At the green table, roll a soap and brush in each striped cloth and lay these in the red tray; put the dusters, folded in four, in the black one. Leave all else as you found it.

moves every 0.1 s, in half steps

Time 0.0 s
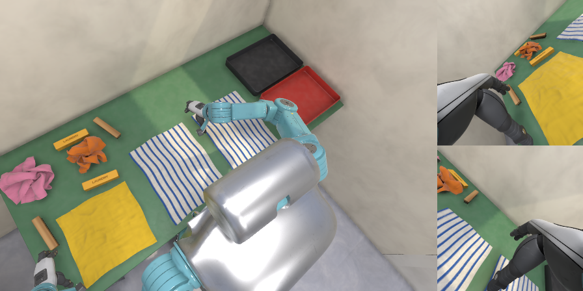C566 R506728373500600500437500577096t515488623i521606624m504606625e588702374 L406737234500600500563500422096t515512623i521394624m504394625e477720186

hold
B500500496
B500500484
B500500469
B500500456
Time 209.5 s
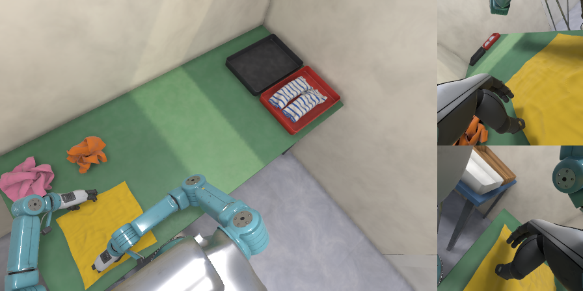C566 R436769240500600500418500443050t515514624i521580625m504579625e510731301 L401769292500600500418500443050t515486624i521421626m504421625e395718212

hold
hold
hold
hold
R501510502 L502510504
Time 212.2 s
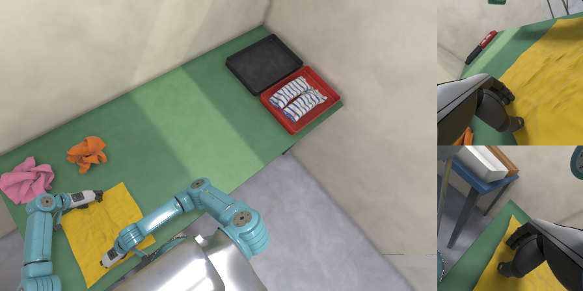C566 R438783242500600500417500444039t515519624i521573625m504572625e515735299 L403783295501600501417501444038t515483625i521429626m504429625e401721219

Rt500504500i501495500m500496500 Lt500495500i500507500m500505500
Rt501504500i500495500m500496500 Lt500494500i500507500
Rt501504500i500495500m500496500 Li500507499m500505500
Rt501505500i500495500m500496500 Lt500494499i500507499m500505500
Ri500494500m500496500 Lt500494499i500507499
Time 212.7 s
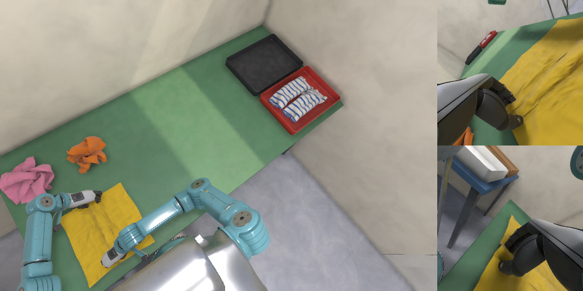C566 R438783242500600500417500444028t515522624i521566626m504565625e515735299 L403783295501600501417501444026t515478625i521439625m504436625e401721219

Rt500505500i500494500m500496500 Lt500494500i500505500m500505500
Rt500505500i500494500m500496500 Lt500495500i500504500m500504500
Rt500505500i500494500m500496500 Lt500495500i500504500m500504500
Rt500505500i500494500m500495500 Lt500494500i500505500m500505500
Rt500505500i500494500m500495500 Lt500494500i500505500
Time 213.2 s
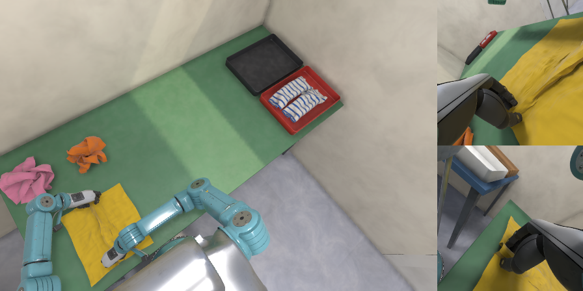C566 R438783242500600500417500444015t515528624i521558626m504559625e515735299 L403783295501600501417501444014t515473625i521445626m504443625e401721219

Rt500505500i500493500m500495500 Lt500494500i500505500m500504500
Rt501506500i500493499m500495500 Lt500493500i500506499m500505500
Rt501506500i500492498m500495500 Lt500498500i500506499m500505500
Rt501506500m500495500 Lm500505500
Rt501502500m500495500 Lt500499499m500505500
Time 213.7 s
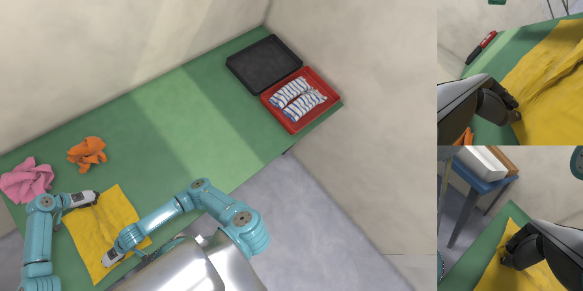C566 R438783242500600500417500444004t514533625i521552626m504552626e515735299 L403783295501600501417501444006t515471625i522451625m504449626e401721218

Ri500498499m500494499 Lt500494499i499501500m500500499
Rt501506499i499496499m500498499 Lt500489498i499503499m500501499
Rt502511497i499493497m500498498 Lt501486497i499505498m500501498
Rt502514496i499491497m501498498 Lt501487497
Li499506498m500503499
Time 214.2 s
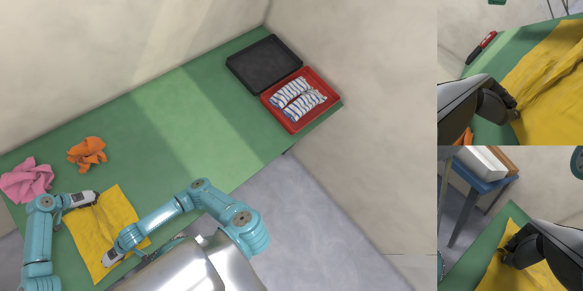C566 R438783242500600500417500444000t514535625i521550625m504550625e515735299 L403783295501600501417501444001t515467624i521452625m504450625e401721218

hold
hold
Lt501489497
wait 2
R500500500 L500502500
R500492500 L500494500
R500484500 L500484500i500507498
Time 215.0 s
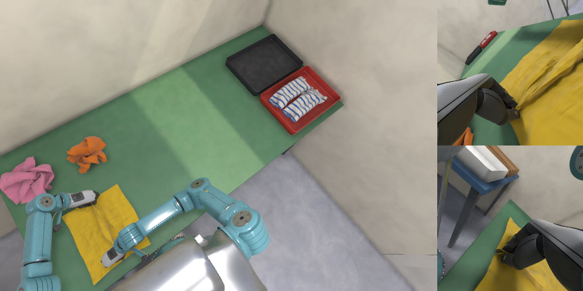C566 R438783242500600500417500444000t514535625i521549625m505551625e515734299 L403783295501600501417501444000t515466625i520452625m504450625e401721218

R502476499 L500476500
R502474499 L500472500t501489497
R500476500 L499474498t501488497m500503499
R500478500 L499480498
R500482500 L500484500
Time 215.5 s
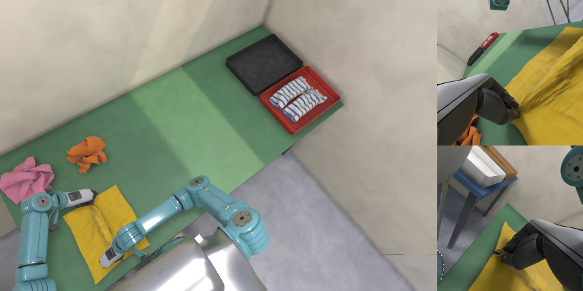C566 R438777242500600500417500444000t514535625i521549625m505551625e514733301 L403776294501600501417502444000t515466625i521452625m504451625e399720216

Li499507497m501504498
hold
hold
hold
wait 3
R499492503 L496490502503500501500
